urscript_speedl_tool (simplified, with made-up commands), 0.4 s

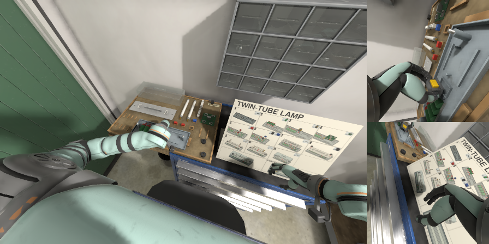R 356 499 113, 0 100 0, -29 0 96, 37, tips 13 15 104, 20 64 106, 5 64 105. L -114 524 356, -40 88 27, -37 11 -92, 31, tips 13 -17 104, 20 -61 105, 5 -61 105. Base. Head 18 52. Camera 1559, 0 79 61, 100 0 0

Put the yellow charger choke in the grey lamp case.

right: speedl(in_tool([-0.001, 0.001, 0.000, 0.00, 0.00, 0.00]), a=5)
right: rq_move(138)
right: set_thumb([0.000, 0.000, 0.000])
right: set_index([0.000, 0.000, 0.000])
right: set_middle([0.000, 0.000, 0.000])
left: speedl(in_tool([0.003, 0.001, 0.012, 0.00, 0.00, -0.02]), a=5)
left: rq_move(203)
left: set_thumb([-0.002, -0.001, 0.000])
left: set_index([0.000, 0.000, 0.000])
left: set_middle([0.000, 0.000, 0.000])
set_base([0.000, 0.000, 0.000])
set_head([0.00, 0.00])
